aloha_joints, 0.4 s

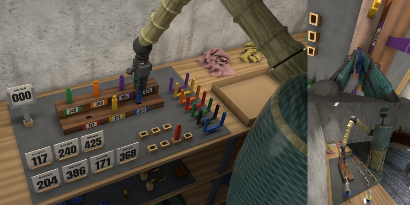R joints 122 16 -4 93 -11 -28 115, 772 -406 155, 1 -1 -100, 86 -52 1, 13. Torso joints 829. Base. Camera 152 632 1121, 35 -67 -66, -85 -52 8
[2.130, 0.278, -0.073, 1.618, -0.188, -0.490, 2.007, 0.12, 0.829, 0.000, 0.000, 0.000]

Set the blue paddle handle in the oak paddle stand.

[2.125, 0.277, -0.071, 1.616, -0.186, -0.489, 2.007, 0.00, 0.829, 0.000, 0.000, 0.000]
